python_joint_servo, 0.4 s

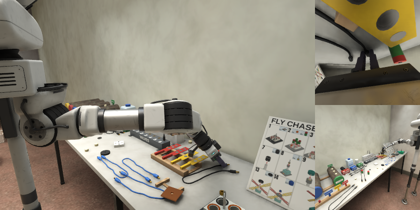R joints 26 93 -116 85 52 -60 -85, 917 85 16, 60 -18 -78, 29 96 0, 13. Torso joints 621. Base. Camera 340 -626 504, 34 91 -22, 93 -36 -4
arm.servo_j([0.455, 1.617, -2.024, 1.486, 0.904, -1.055, -1.485])
arm.gripper.move(0.013)
torso.move(0.621)
base.move(0.000, 0.000, 0.000)

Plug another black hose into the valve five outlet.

arm.servo_j([0.478, 1.669, -1.983, 1.522, 0.963, -1.093, -1.520])
arm.gripper.move(0.000)
base.move(0.000, 0.000, -0.001)
